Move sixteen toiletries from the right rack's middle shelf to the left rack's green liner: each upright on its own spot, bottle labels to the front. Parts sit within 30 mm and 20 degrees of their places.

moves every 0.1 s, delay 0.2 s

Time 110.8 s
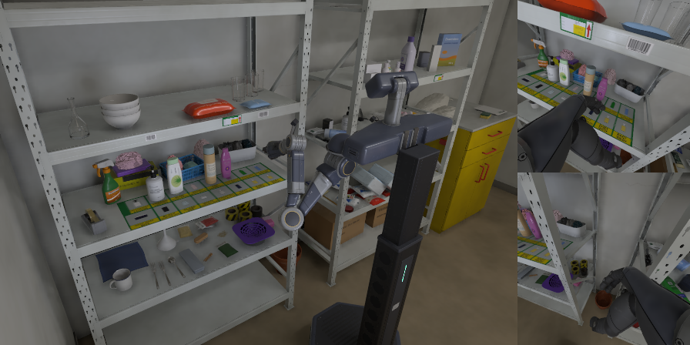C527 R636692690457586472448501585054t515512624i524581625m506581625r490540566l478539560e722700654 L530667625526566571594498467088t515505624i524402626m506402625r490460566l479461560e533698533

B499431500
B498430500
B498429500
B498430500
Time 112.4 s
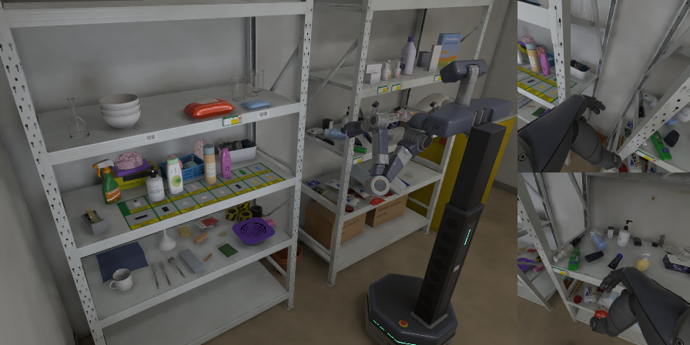C527 R739692752457586472448501585054t515512624i524581625m506581625r490540566l478539560e826700716 L633667687526566571594498467088t515505624i524402626m506402625r490460566l479461560e637698595

B498452500
B499455500
B499458500
B499461500
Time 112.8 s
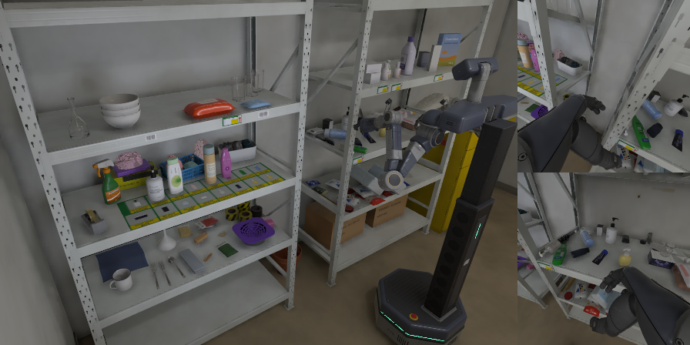C527 R756692762457586472448501585054t515512624i524581625m506581625r490540566l478539560e845700728 L650667698526566571594498467088t515505624i524402626m506402625r490460566l479461560e656698607

B499465500
B499468500
B499472500
B500476500
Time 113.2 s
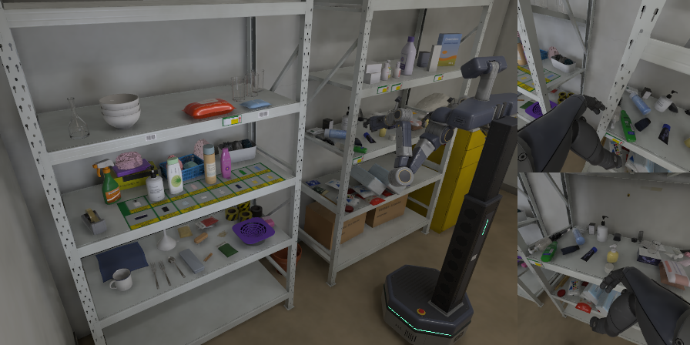C527 R773692772457586472448501585054t515512624i524581625m506581625r490540566l478539560e860700737 L667667708526566571594499467088t515505624i524402626m506402625r490460566l479461560e671698616

B500480500
B500484500
B499488500
B500492500
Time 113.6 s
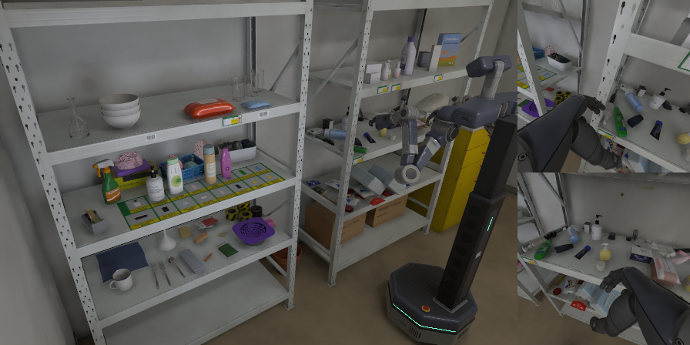C527 R782692777457586472448501585054t515512624i524581625m506581625r490540566l478539560e870700743 L675667713526566571594499467088t515505624i524402626m506402625r490460566l479461560e681698622

B500496500
B503496500
B511491500
B523482500
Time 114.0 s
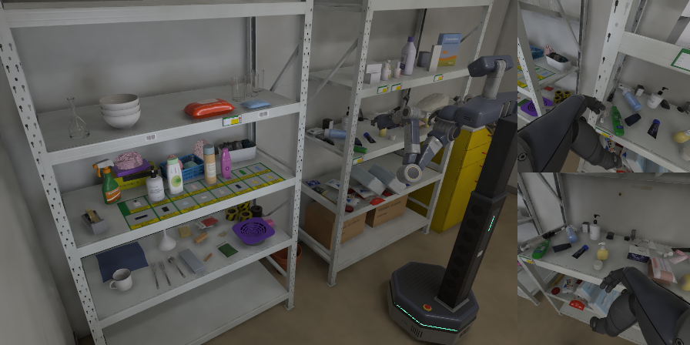C527 R785692779457586472448501585054t515512624i524581625m506581625r490540566l478539560e873700745 L678667715526566571594499467088t515505624i524402626m506402625r490460566l479461560e684698624

B533473500
B540467500
B545464500
B545464500
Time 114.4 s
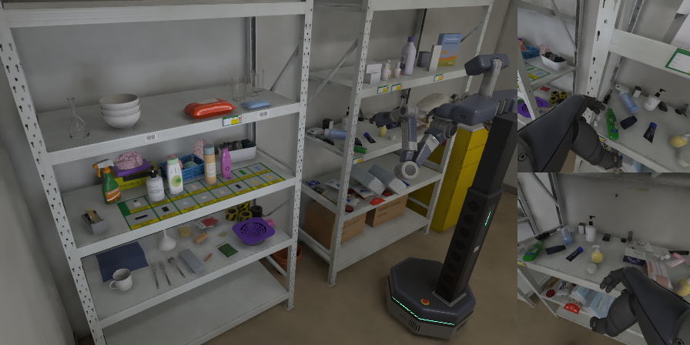C527 R785691791457586473448501585054t515512624i524581625m506581625r490540566l478539560e875700756 L679667727526565571594498467088t515505624i524402626m506402625r490460566l479461560e685698636

B542466500
B536471500
B528478500
B518486500
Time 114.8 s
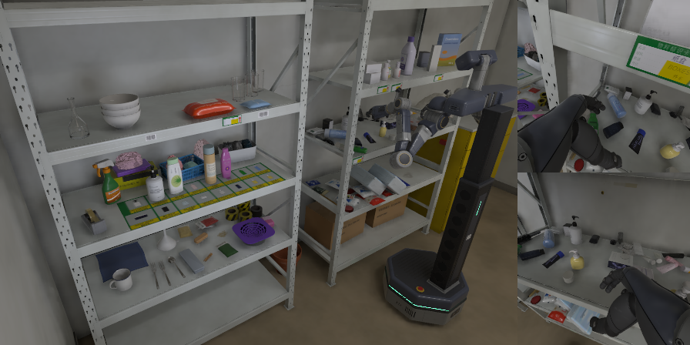C527 R789692819457586472448502585054t515512624i524581625m506581625r490540566l478539560e877700782 L682667755526566570594498467088t515505624i524402626m506402625r490460566l479461560e688698661

hold
hold
hold
hold
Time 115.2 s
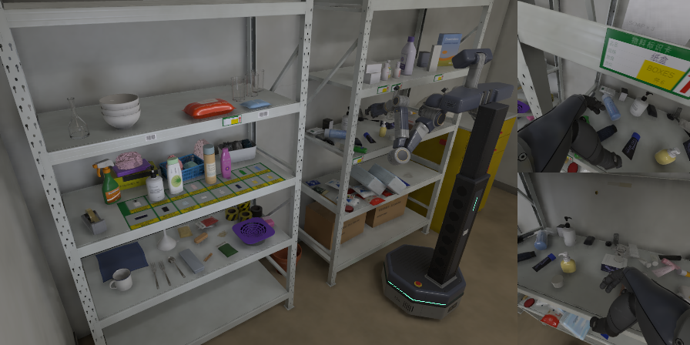C527 R790692827457586472448501585054t515512624i524581625m506581625r490540566l478539560e879700792 L683667763526566570594498467088t515505624i524402626m506402625r490460566l479461560e690698671

hold
hold
hold
hold
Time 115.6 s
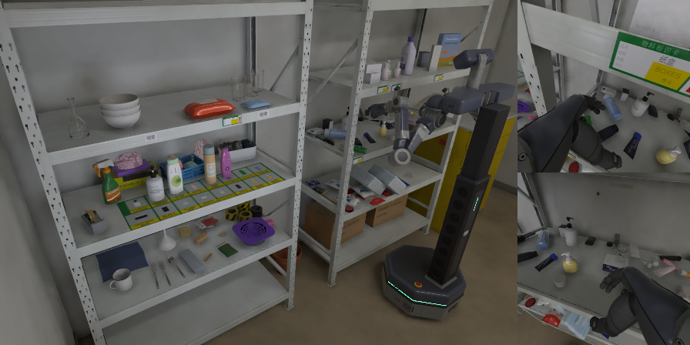C527 R789692825457586472448501585054t515512624i524581625m506581625r490540566l478539560e879700792 L682667761526566571594498467088t515505624i524402626m506402625r490460566l479461560e689698671

hold
hold
R498501505500501500500t500496500i500505500m500504500 L498508506500501500500t500503500i500497500m500497500
R496503514500502501500t500494500i500507500m500506500 L495518517501502500500
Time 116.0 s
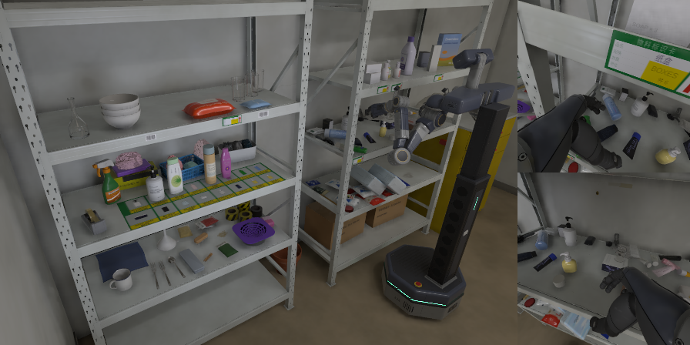C527 R789692826457586472448501585054t515512624i524581625m506581625r490540566l478539560e879700792 L683667762526566571594498467088t515505624i524402626m506402625r490460566l479461560e690698671

R494505522500503501500 L493526526502504500500
R493506525500505502500m500503500 L492532530503506501500t500501500
R493506528501508504500 L490535532505508502500e530530515
R492506530501509505500 L489535534507510503500e529526514
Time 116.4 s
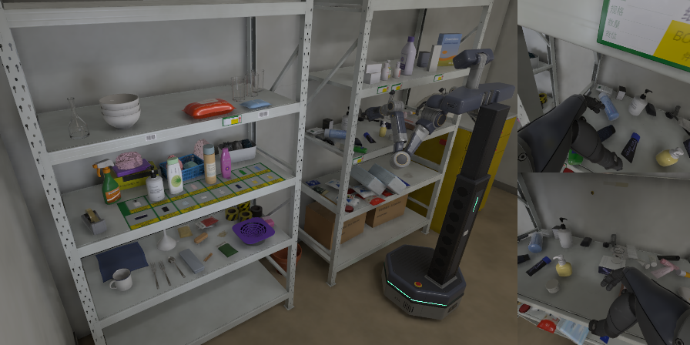C527 R787693833455585474451501587065t515506624i524587625m506587625r490540566l478539560e877700795 L680676770529564571593499462094t515508624i524399625m506399625r490460566l479461560e694705676

R491506531501510505500 L487530538507510503500e513515516
R490506533501511505500 L484523543505509502500e493502517
R488506534500510504500 L482516546502507501500e475490520
R487505534499509503500 L481510548499506501500e465482524
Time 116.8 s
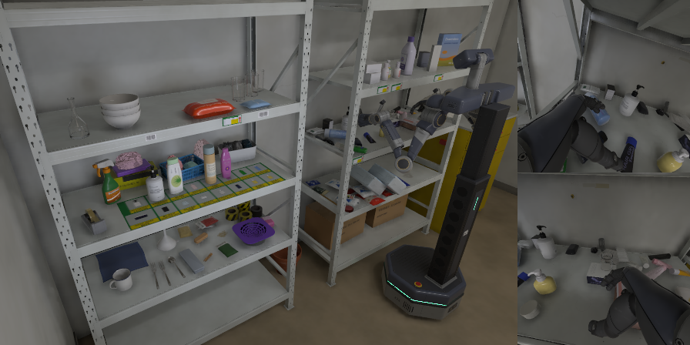C527 R783696848446582481464497593066t515506624i524588625m506587625r490540566l478539560e873702797 L675690787538559571586506449094t515508624i524399626m506399625r490460566l479461560e703715683

R488502534499509502500 L481505550498505500500e462476529
R488499533499509502500 L482502550498504500500e465474534
R489496533499508502500 L482501549497504500500e470473538
R489494533499508502500 L483501549497504500500e475472542
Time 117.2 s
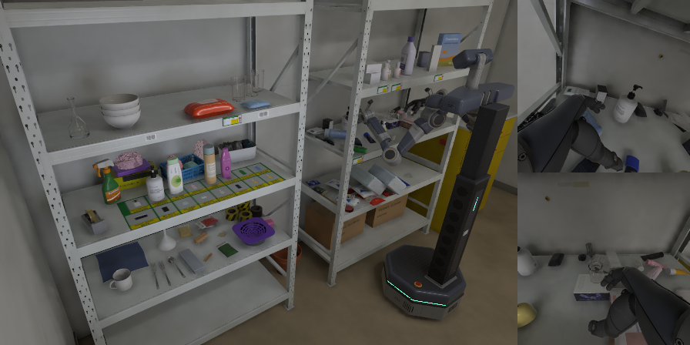C527 R777698864441580488477498597066t515506624i524588625m506587625r490540566l478539560e868701803 L667695809545561566580505440094t515508624i524399626m506399625r490460566l479461560e690708693

R489492532499508502500 L483502550497504500500e481472545
R489491529499508502500 L484503550498504500500e487473548
R490493524500507501500 L486504548499504499500e494475548
R490496518500506501500 L489505543500504500500e499478546
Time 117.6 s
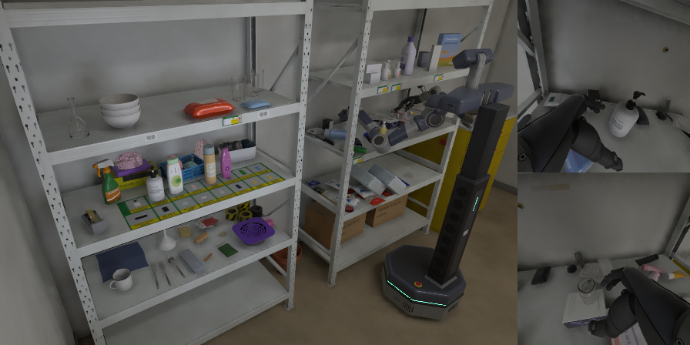C527 R772696879437578493489500599066t515506624i524588625m506587625r490540566l478539560e862696813 L660698831550564558575501434094t515508624i524399626m506399625r490460566l479461560e679696711

R490501511500504501500 L495505533
R491505506 L500506523
R495504501 L501503512
R498501499
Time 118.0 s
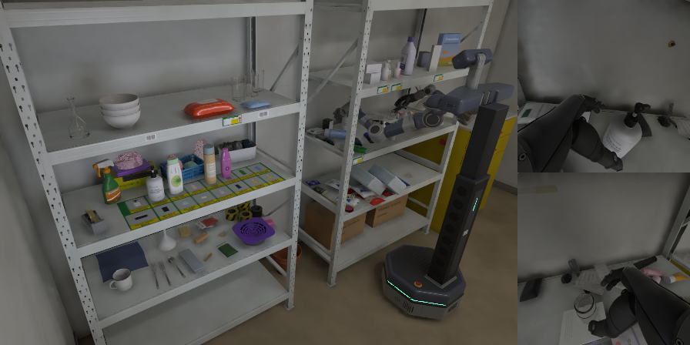C527 R767695887436577497496500600066t515506624i524588625m506587625r490540566l478539560e857693818 L657702849553564555572500430094t515508624i524399626m506399625r490460566l479461560e678687729

hold
L501498498
R500500498 L502500499
R494507497 L507505504499500499500
